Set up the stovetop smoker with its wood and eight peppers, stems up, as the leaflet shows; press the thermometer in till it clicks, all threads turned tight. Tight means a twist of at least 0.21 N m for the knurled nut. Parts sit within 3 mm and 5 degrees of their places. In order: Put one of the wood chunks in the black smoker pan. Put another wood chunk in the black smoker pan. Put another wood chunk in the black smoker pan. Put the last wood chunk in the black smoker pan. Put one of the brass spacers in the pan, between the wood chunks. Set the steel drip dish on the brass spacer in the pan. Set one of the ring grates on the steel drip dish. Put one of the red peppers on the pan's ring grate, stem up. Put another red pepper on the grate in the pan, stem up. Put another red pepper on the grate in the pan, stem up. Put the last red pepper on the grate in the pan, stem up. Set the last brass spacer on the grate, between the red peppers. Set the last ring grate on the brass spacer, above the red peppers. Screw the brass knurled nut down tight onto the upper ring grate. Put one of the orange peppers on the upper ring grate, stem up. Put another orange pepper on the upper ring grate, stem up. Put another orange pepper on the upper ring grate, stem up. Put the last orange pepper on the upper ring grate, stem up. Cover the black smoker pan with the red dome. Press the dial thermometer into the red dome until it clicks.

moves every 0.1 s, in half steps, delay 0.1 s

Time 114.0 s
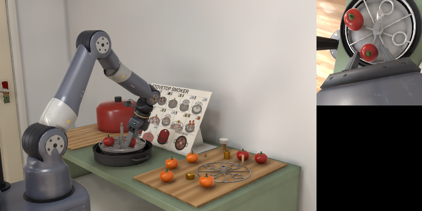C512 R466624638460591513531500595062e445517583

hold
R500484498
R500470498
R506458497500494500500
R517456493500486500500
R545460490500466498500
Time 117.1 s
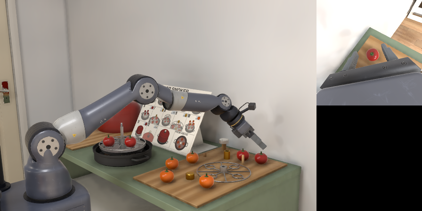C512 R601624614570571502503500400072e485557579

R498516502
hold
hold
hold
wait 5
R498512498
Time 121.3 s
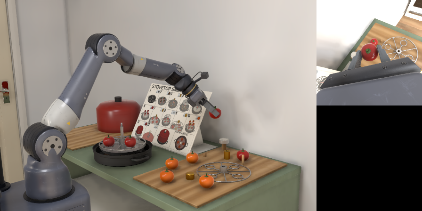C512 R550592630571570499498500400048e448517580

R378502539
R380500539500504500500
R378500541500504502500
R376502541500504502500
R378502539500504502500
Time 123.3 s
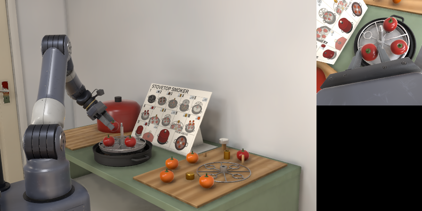C512 R449617664570570490486500401048e408522604

R500516496
R500504498
hold
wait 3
R502498496
hold
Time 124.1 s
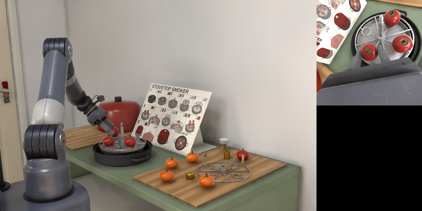C512 R450619664570571490486500401048e408523605

hold
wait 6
R502506498
R504512496
R504516496
R502514498
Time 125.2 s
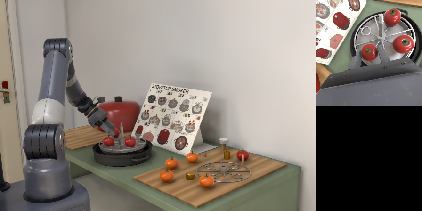C512 R450622663570571490486500401048e409524606

hold
R502500498
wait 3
R498498498
hold
hold
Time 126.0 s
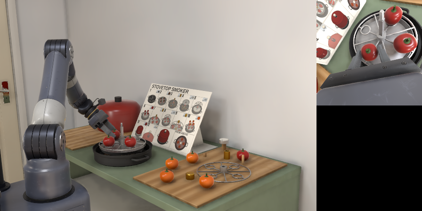C512 R450623663570571490486500401048e409525607

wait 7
R502498500
hold
hold
hold
R500500498500500500514
hold
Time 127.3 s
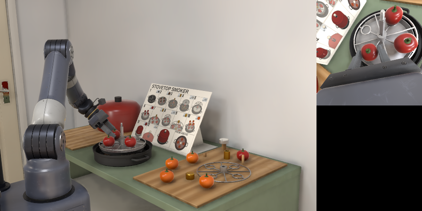C512 R450623664570571490486500401048e409525607

hold
hold
hold
hold
R500484498
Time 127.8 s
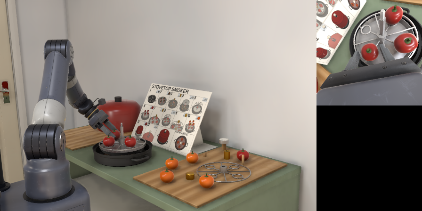C512 R450623664570571490486500401062e409525607

R500466496
R502444496502502502500
R507428495501508506500
R521410492503522512500
R537400487506538519500
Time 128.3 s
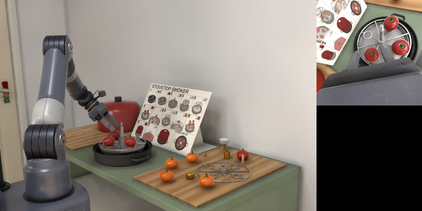C512 R452607663566574485478500402062e411519600

R558412481512558527500
R572434476517572534500
R579460475521580532500
R581474473522584526500
R581488475522582518500
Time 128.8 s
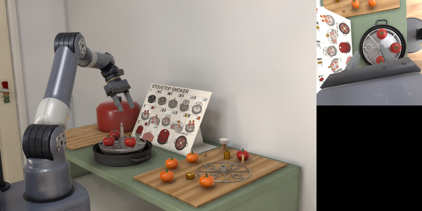C512 R471591658526591468422500437062e428520599

R581494471525584512500
R574498459523584508500
R563498444522584504500
R548498432520582500500
R537498427518580498500
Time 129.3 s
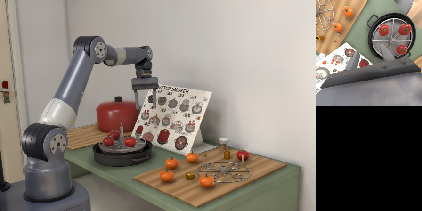C512 R488591648500598478400500504062e441519590

R534498431514582497500
R533498441510582497500
R537500451504584498500
R538498459500584500500
R543500468498586504500
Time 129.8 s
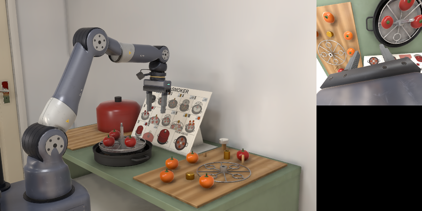C512 R499590631489599492438500579062e445515579

R548498476495584508500
R556500485497584514500
R561500489498582518500
R571500492500584522500
R577500497504582524500
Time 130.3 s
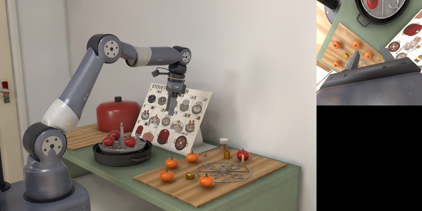C512 R515590628473596504513500599062e461525579

R589500498510582525500
R597500499514584523500
R602500499516582522500
R609500498520582520500
R615504496523584516500
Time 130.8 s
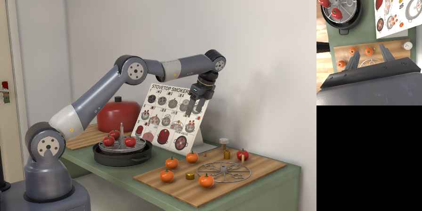C512 R539591628468588535574500567062e482545573

R615508494523584510500
R621520493522584504500
R625532493520582502500
R617552497518572500500
R599564499516558497500
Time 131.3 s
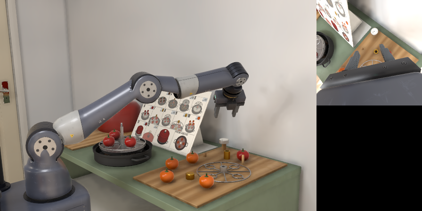C512 R571597626501576564600501497062e490556566

R566574498512540495500
R538582497509528495500
R516582499504516496500
R504578500
R500560500
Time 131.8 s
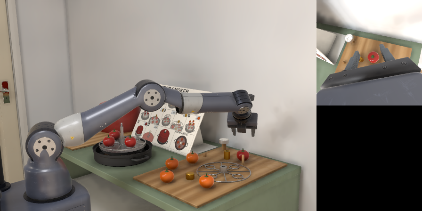C512 R584620626521571567595501469062e492561565

R498538500500500498500
R496516500
hold
R498498500
hold
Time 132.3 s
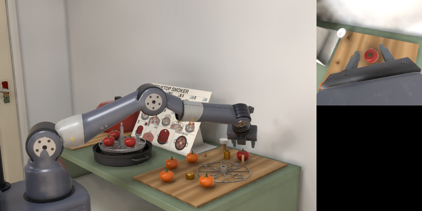C512 R584625626522571567595500469062e492563566

hold
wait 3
R496498502
hold
hold
hold
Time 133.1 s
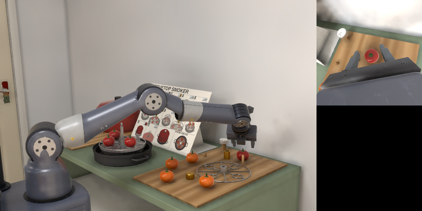C512 R584626626522571567595500469062e492562566

R494510499
R492526499
R494538499
R496542500
R498534500
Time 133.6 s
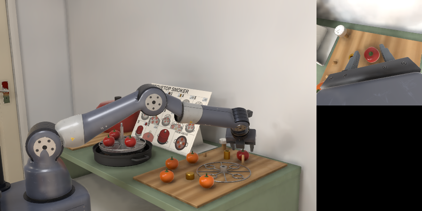C512 R583633626522571567595501469062e493565566

R498522498
R498510498
hold
hold
R498498500500500498483
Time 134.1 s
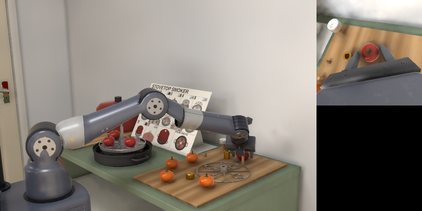C512 R583637626522571567595500469062e493566566

hold
R498498500500500500500
hold
hold
hold
hold
